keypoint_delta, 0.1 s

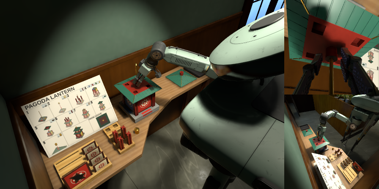R -40 654 879, -41 88 25, -52 0 -85, 39. Base. Camera 889, -2 66 75, 100 4 0

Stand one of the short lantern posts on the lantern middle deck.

R508474477514507496510506499 B500500500
